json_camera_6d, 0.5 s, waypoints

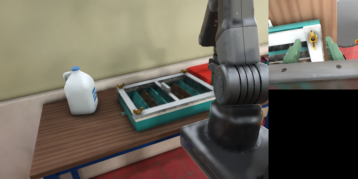R 400 -21 891, 9 89 45, 26 41 -87, 51. Base. Camera 533, -9 -89 -45
{"arm": {"position": [0.400, -0.021, 0.891], "rotation": [0.961, -0.194, 0.196, 0.262, 0.414, -0.872], "gripper": 0.051}, "base": [0.000, 0.000, 0.000]}

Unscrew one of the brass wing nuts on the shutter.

{"arm": {"position": [0.402, -0.003, 0.901], "rotation": [0.961, -0.195, 0.194, 0.260, 0.417, -0.871], "gripper": 0.051}, "base": [0.000, 0.000, 0.000]}
